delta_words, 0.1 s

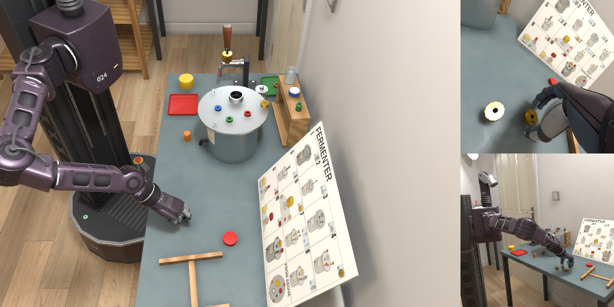R -151 946 563, 0 100 0, 99 0 -16, 40, tips 12 13 104, 20 66 105, 6 66 105, -8 34 55, -18 33 50. Base. Camera 1722, 1 76 65, 100 -1 0

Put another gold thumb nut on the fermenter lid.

R down 9 tipaway 0 open 1t500500500i500500500m500500500r500500500l500500500 B500500500
